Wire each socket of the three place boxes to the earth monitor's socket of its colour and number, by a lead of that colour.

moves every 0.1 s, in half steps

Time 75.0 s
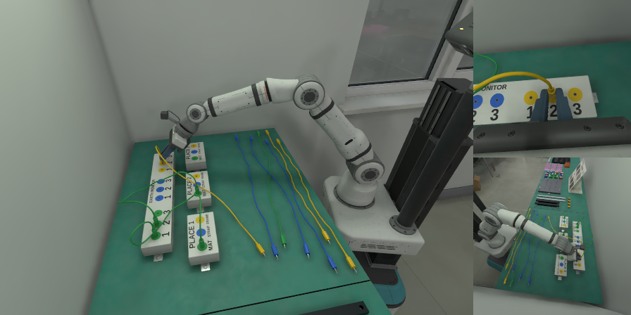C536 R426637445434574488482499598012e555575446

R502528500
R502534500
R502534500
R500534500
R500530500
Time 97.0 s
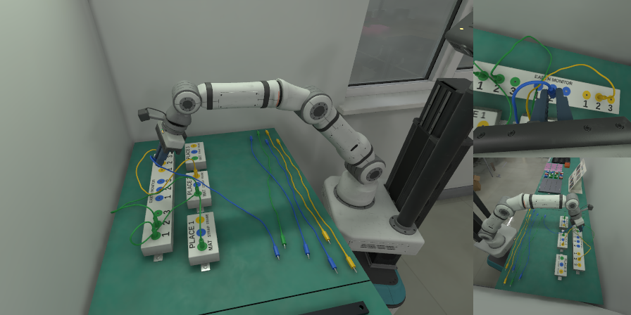C536 R436613402450587496461481590012e554578426

R480578464475520516500
R492572484475520516500
R501560496477520517500
R505540503482516514500
R503524503487510509500
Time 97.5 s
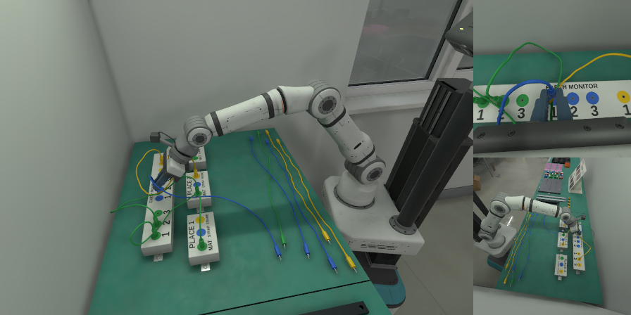C536 R433630397436576489480497598012e559573427

R501512502495506505500
hold
hold
hold
hold
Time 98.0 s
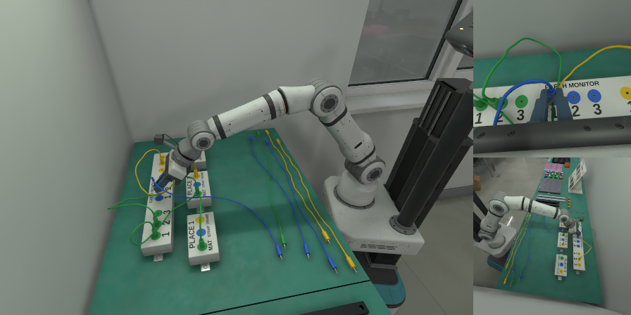C536 R433632398434575489483499598012e560572427

hold
hold
hold
hold
hold
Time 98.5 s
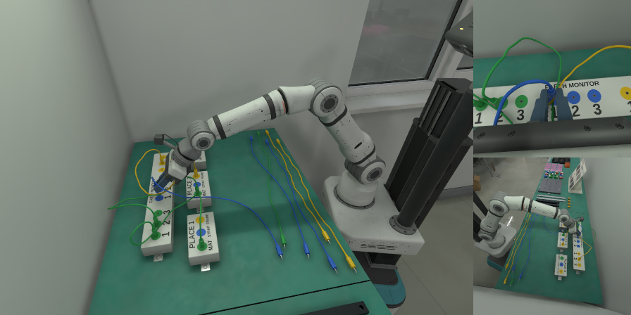C536 R433632398434575489482499598012e560572427

hold
hold
hold
hold
hold
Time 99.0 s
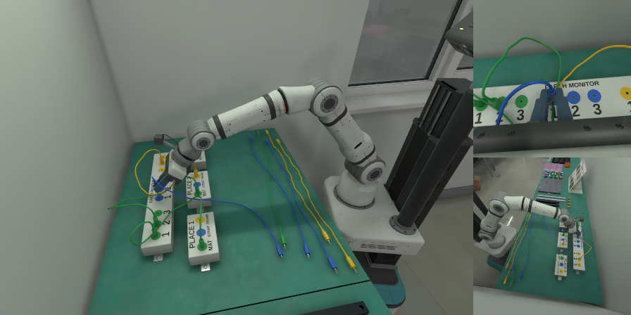C536 R433632398434575489482499598012e560572427

hold
hold
hold
hold
hold
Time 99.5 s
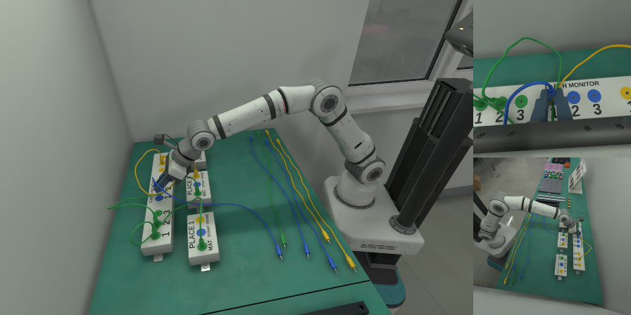C536 R433632398434575489482499598012e560572427

hold
hold
hold
hold
hold
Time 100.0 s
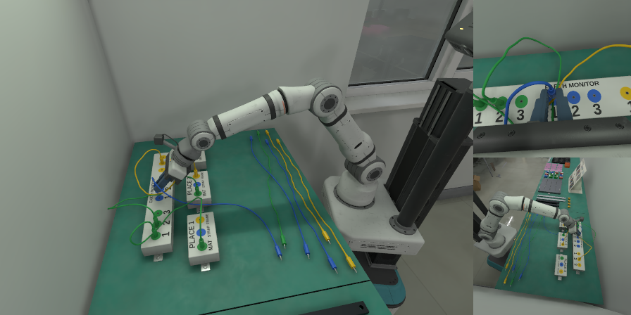C536 R433632398434575489482499598012e560572427

hold
hold
hold
hold
hold
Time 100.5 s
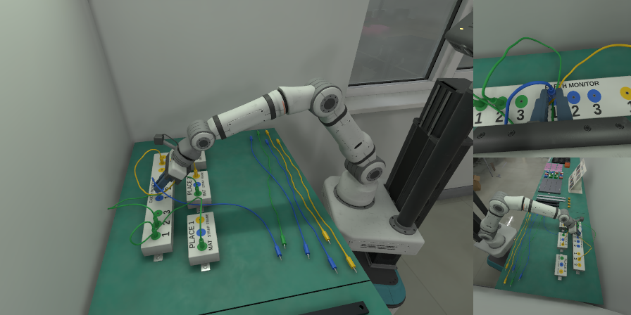C536 R433632398434575489482499598012e560572427

hold
hold
hold
hold
hold
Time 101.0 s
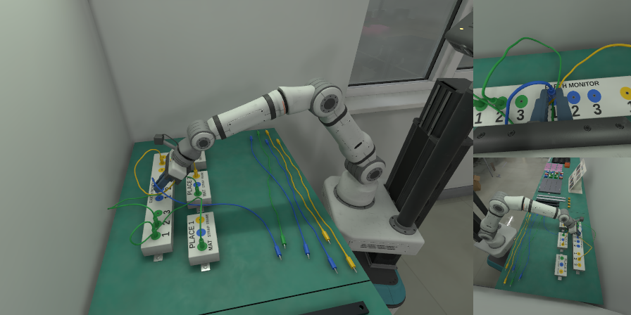C536 R433632398434575489482499598012e560572427

hold
hold
R500504498
R501510494
R500514494
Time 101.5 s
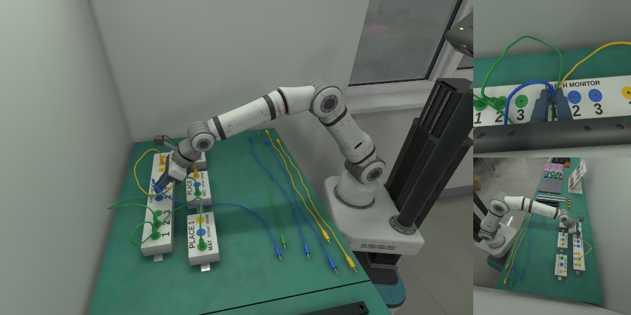C536 R433633397434575489482499598012e560573427

R500512500
R501506511
R503502521
R503500528
R502500532
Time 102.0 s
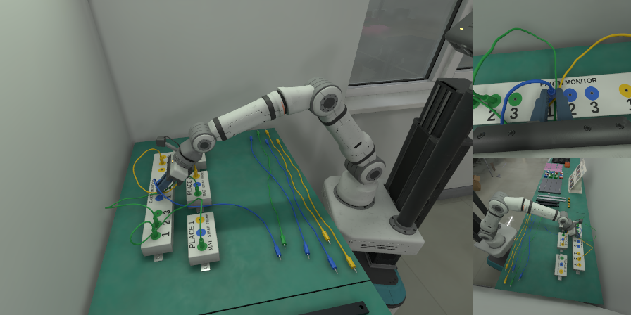C536 R434635401434575489482499598012e560572428

R501498529
R502500523
R502500515
R501498502
R500498485
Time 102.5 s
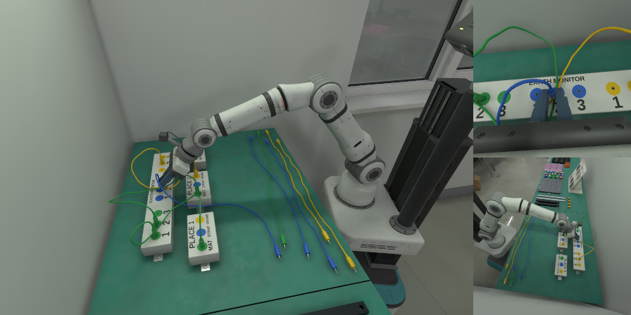C536 R434635406434575489482499598012e561571430

R499498473
R500496469
R500498469
R500498477
R501500488
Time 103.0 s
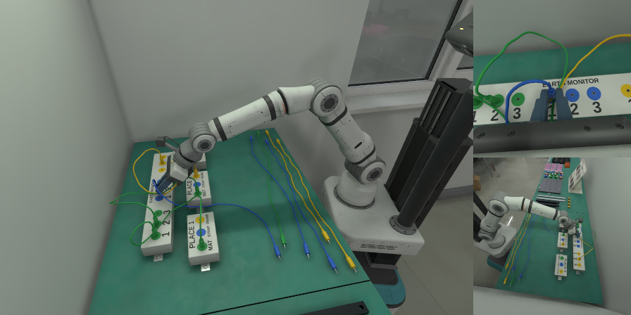C536 R434635398434575489483499598012e560572427

hold
hold
hold
hold
R499502498
R499506498
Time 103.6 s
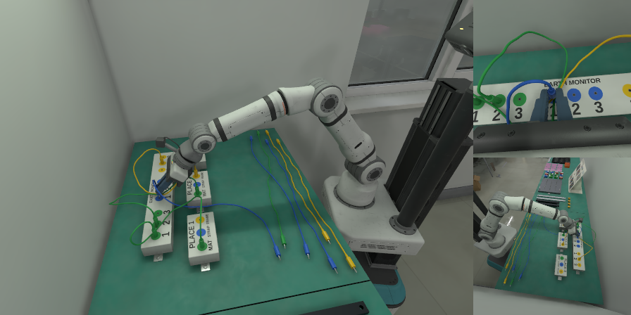C536 R434635398434575489482499598012e560572427

R499510498
R500510500
R500510500
R502510500
hold
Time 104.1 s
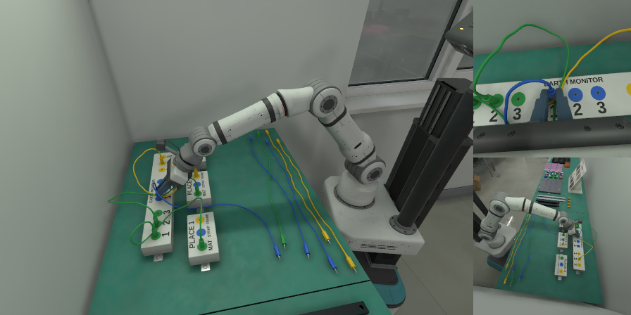C536 R434637398434574489482499598012e559573427

hold
hold
R502502500499500498528
hold
R502502500500500498500
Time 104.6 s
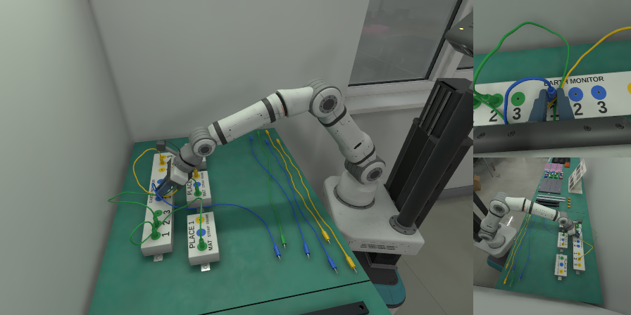C536 R434638398434574489482500598019e559573427

R500500500
hold
hold
hold
R506502501
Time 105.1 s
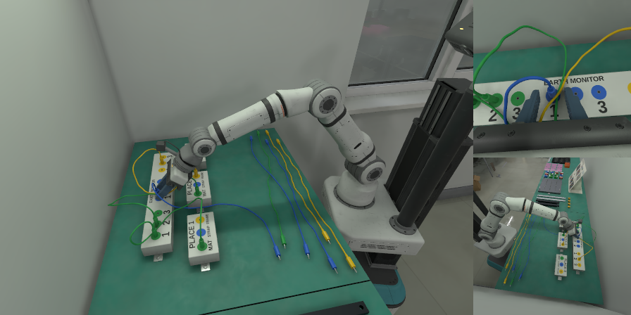C536 R434638398435575489482499598040e559573427

R518504502
R521506505
R516510508
R508512516
R500504525
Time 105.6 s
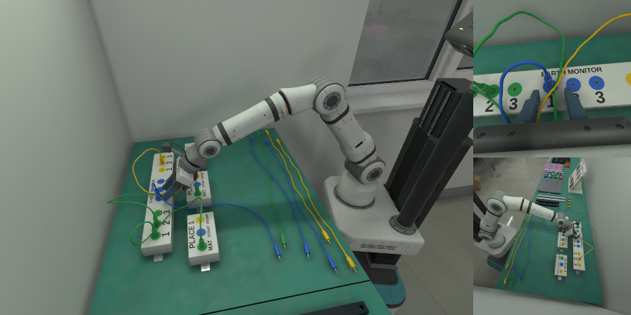C536 R437640400435575489482499598040e562571428

R495498528
R495498530
R496496524
R498492516
R500490500
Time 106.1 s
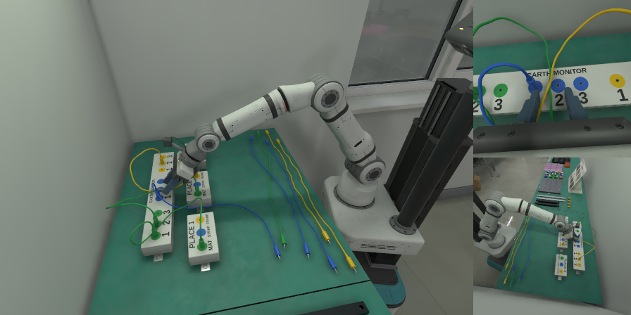C536 R436639406435575489482499598040e562570431

R502488484500500500482
R503490472
R504494466
R500498469
R491500477
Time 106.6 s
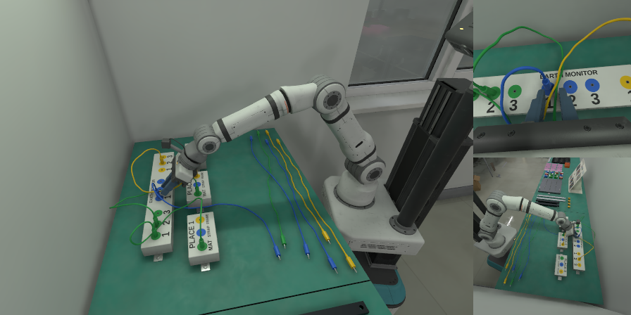C536 R437637399435575489482499598022e562571428

R484500488
R485502494
R488502497
hold
hold
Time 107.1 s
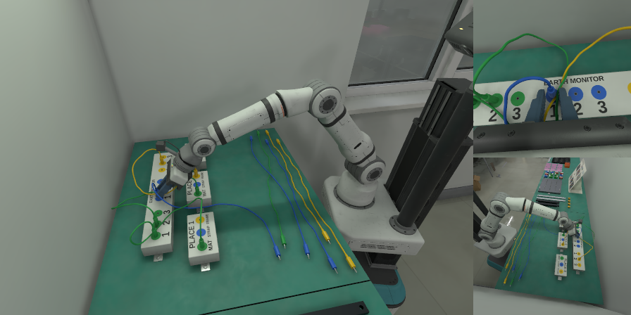C536 R434638398435575489482499598022e559573427

R500498500
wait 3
R500492500500500500504
R498486500
R494478499
R492476498
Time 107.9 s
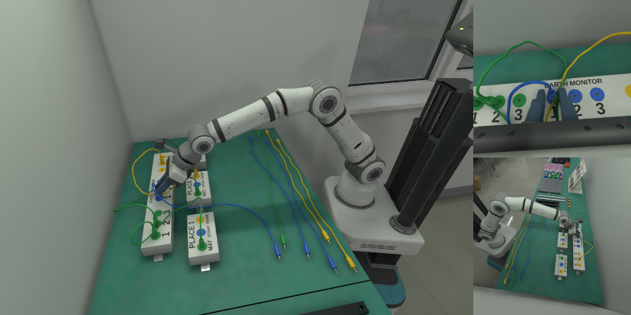C536 R433635398435575489482499598022e559573427

R490478498
R490484498
R494490500
hold
hold
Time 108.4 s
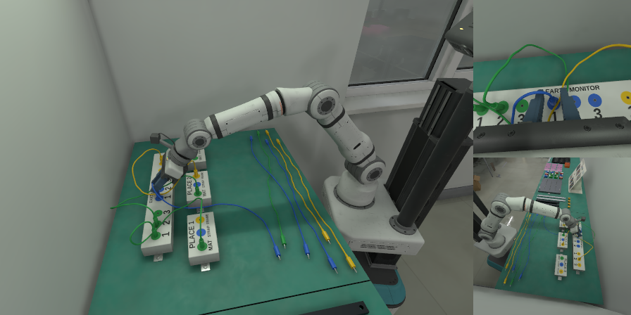C536 R431631397435575489482499598026e558574426

hold
hold
hold
R500500498500500500474
hold
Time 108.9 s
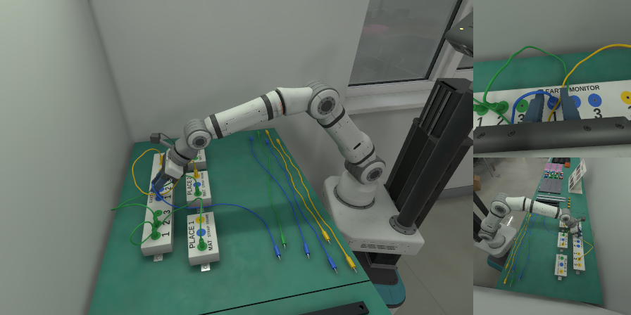C536 R431631397435575489482499598026e558574426

R500500500
hold
hold
hold
hold
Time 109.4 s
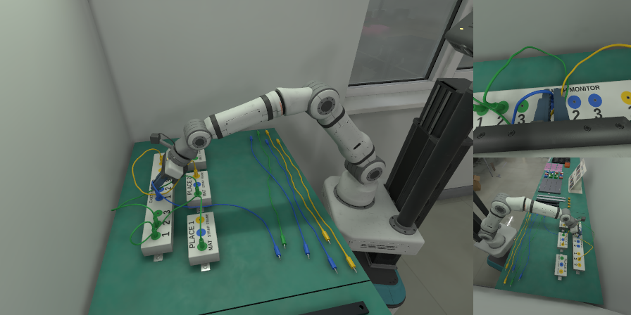C536 R431631397435575489482499598005e558574426

hold
R502504500
R502510500
R502518500
R500524500
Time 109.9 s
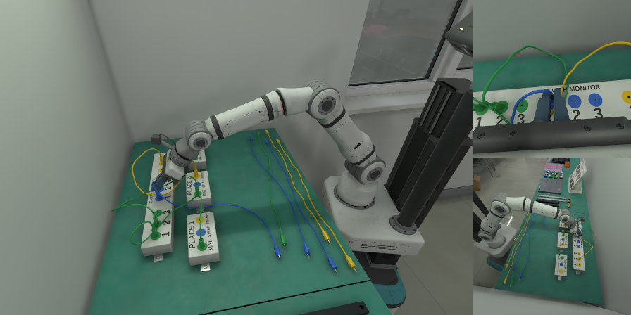C536 R431632397434574489482499598005e558574426

R500530500
R500536500
R500536500
hold
R498532500
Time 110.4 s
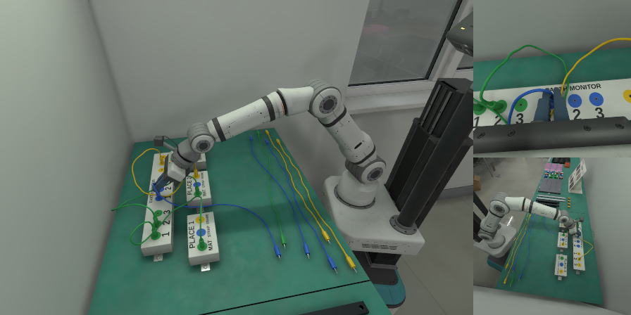C536 R432633397432573488483499598005e559573427

R498520500
R498512500
R498506500
R498502500
hold
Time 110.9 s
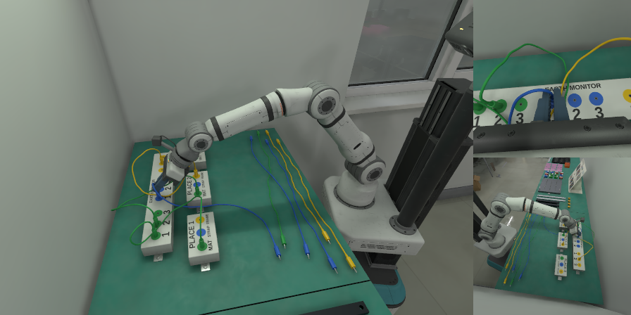C536 R432633397435575489482499598005e558574426

hold
R498502500500500500515
hold
hold
hold
hold
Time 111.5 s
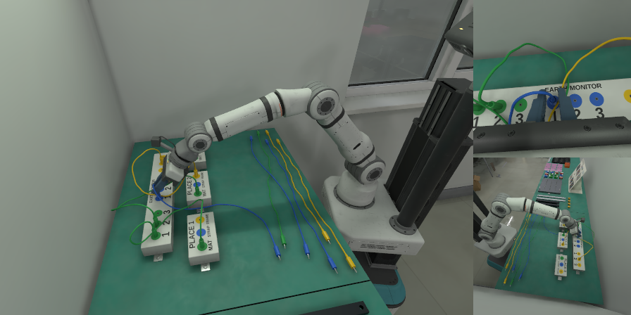C536 R431634397435575489482499598020e558574426

hold
R504494499
R512486501
R526468504499502498500
R540446506495506495500
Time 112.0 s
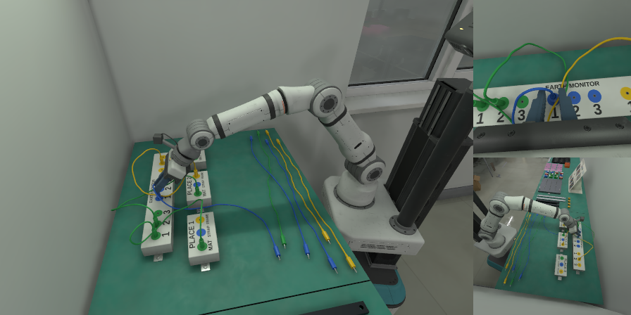C536 R434630398435575489483500599020e561572427

R548430506491510487500
R551428502486516480500
R549430500484520475500
R553432493484522475500
R557440485484522475500
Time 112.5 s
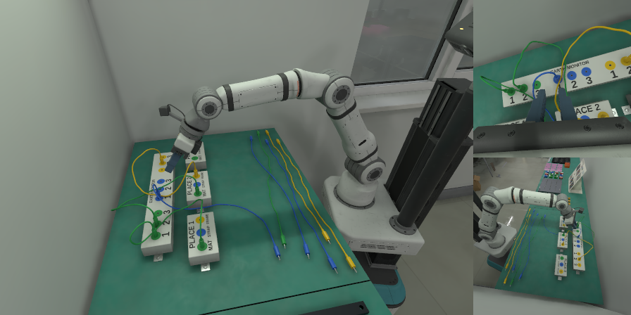C536 R448611398447584488500514599020e568566429

R566456473482522475500
R573476465482522475500
R575488457484520475500
R573498454484520473500
R573504454482522473500
